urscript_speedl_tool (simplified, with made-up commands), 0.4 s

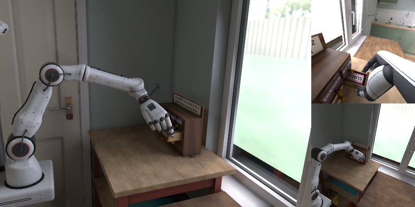R 82 463 1238, 44 88 18, 37 0 -93, 29, tips 19 32 176, 22 100 178, 9 64 89, -14 61 80, -31 60 72. Base. Camera 600, 1 25 97, 100 -3 0

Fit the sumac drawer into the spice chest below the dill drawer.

speedl(in_tool([0.020, 0.000, 0.011, 0.00, 0.00, 0.00]), a=5)
rq_move(228)
set_thumb([0.004, 0.001, -0.001])
set_index([0.000, 0.000, 0.000])
set_middle([0.000, 0.000, 0.000])
set_ring([0.000, 0.000, 0.000])
set_little([0.000, 0.000, 0.000])
set_base([0.000, 0.000, 0.000])
